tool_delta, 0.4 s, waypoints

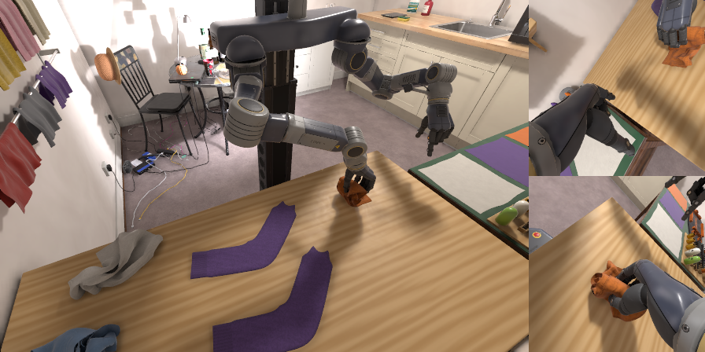R 280 616 603, -19 98 -10, 86 21 47, 13, tips 15 35 124, 21 63 125, 4 64 124, -12 60 122, -27 61 109. L 560 526 734, 0 100 0, 9 0 100, 70, tips 15 12 123, 15 -103 125, 6 -43 74, -10 -40 66, -22 -39 60. Base. Camera 1449, -2 67 74, 100 3 0

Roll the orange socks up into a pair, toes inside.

R501513493530499498488t501508497i500495498m500498499r500499500l500500500 L500500500500500499499t500500500i500497499m500500500r500500500l500500500 B500500500
